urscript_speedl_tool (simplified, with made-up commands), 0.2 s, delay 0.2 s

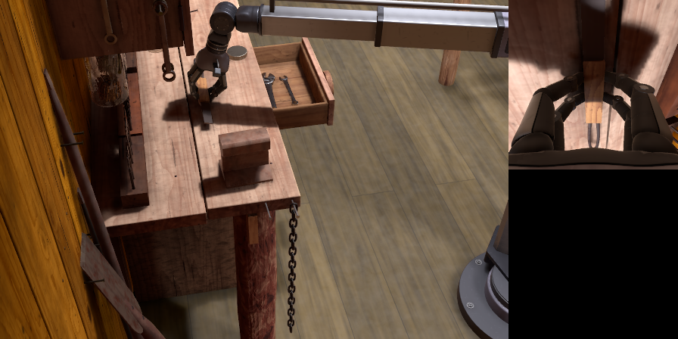R -172 1165 1604, -29 96 -5, -94 -29 -17, 22, tips 19 -17 146, 18 21 146, -18 20 146, -18 -19 146. Camera 2090, -2 68 74, 100 2 0

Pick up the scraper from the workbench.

speedl(in_tool([-0.062, -0.131, -0.090, -0.24, 0.27, -0.57]), a=5)
rq_move(240)
set_thumb([0.000, 0.000, 0.000])
set_index([0.000, 0.000, 0.000])
set_middle([0.000, 0.000, 0.000])
set_ring([0.000, 0.000, 0.000])
